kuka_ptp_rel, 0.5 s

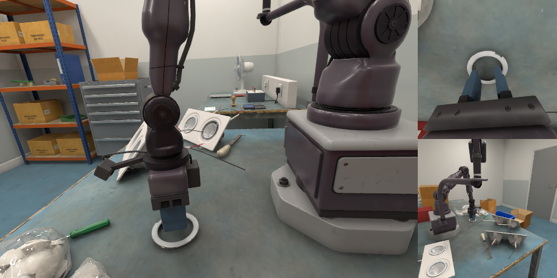R joints -14 45 2 125 -9 11 8, 300 85 37, 0 0 -100, 28 -96 0, 29. Camera 201 362 272, 11 -94 -33, -99 -10 -5

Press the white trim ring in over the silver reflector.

PTP_REL {A1 -0.44, A2 2.88, A3 -0.52, A4 -0.89, A5 -0.07, A6 -2.00, A7 0.14}
GRIP(17.3)
